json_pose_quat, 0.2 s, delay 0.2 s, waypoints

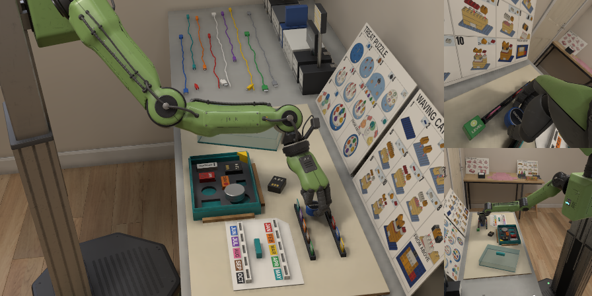R 488 -585 866, 1 2 -100, 8 -100 -1, 32, tips 15 23 124, 23 69 125, 6 70 125, -10 41 57. Base. Camera -96 -1557 1789, 28 78 -55, 93 -37 -5
{"arm": {"position": [0.488, -0.585, 0.866], "rotation": [0.008, -0.999, -0.040, -0.006], "gripper": 0.032, "thumb": [0.015, 0.023, 0.124], "index": [0.023, 0.069, 0.125], "middle": [0.006, 0.070, 0.125], "ring": [-0.010, 0.041, 0.057]}, "base": [0.000, 0.000, 0.000]}

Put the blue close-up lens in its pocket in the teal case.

{"arm": {"position": [0.458, -0.551, 0.896], "rotation": [-0.045, -0.995, -0.089, -0.020], "gripper": 0.018, "thumb": [0.016, 0.037, 0.121], "index": [0.023, 0.062, 0.124], "middle": [0.007, 0.064, 0.123]}}
